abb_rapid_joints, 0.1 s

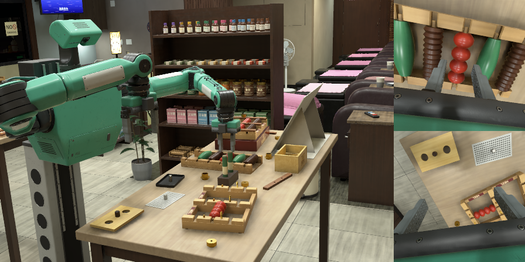R joints 109 35 -86 111 -70 98 -102, 489 -109 271, 0 0 -100, 0 100 0, 110. L joints 109 82 -115 120 89 -84 -43, 447 436 74, 0 0 -100, 99 16 0, 41. Torso joints 570. Base. Camera 1425 -1107 608, -57 78 -24, 81 58 -5
T_ROB_R: MoveAbsJ [109.2,35.0,-86.2,110.8,-69.9,98.0,-102.1], vmax, fine, tool0;
T_ROB_R: g_MoveTo 110.0;
T_ROB_L: MoveAbsJ [109.3,82.1,-115.0,120.5,88.9,-83.7,-43.0], vmax, fine, tool0;
T_ROB_L: g_MoveTo 41.2;
Set_torso [569.9];
Set_base [0.0,0.0,0.0];

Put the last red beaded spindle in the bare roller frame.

T_ROB_L: MoveAbsJ [107.5,81.8,-115.7,120.3,87.6,-81.7,-42.7], vmax, fine, tool0;
